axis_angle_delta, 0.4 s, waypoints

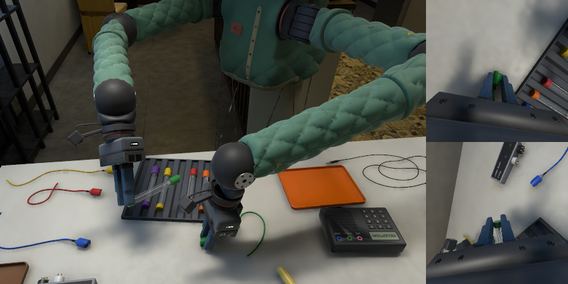R 969 373 970, 38 56 -74, 13 -82 -56, 17. L 868 507 867, 23 -12 -97, -47 -88 0, 18. Camera 1159 804 1457, -57 -55 -61, -70 71 1

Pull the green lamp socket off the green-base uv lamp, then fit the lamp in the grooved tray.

right position: -2.2 -3.5 -1.2; rotation: -0.71 -0.09 0.70 25.8; gripper: 0.0
left position: 0.0 0.0 -0.1; gripper: 0.0
